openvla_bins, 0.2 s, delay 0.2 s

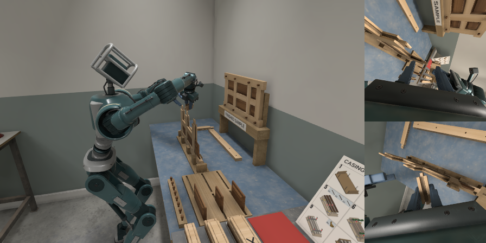R 40 -96 1292, 0 68 73, 71 52 -48, 21. L -7 -138 1403, 66 65 -38, 32 -70 -64, 50. Base. Camera 692, -3 -94 -33

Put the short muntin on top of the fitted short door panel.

136 132 111 123 109 111 1 115 127 160 149 112 136 116 128 128 128
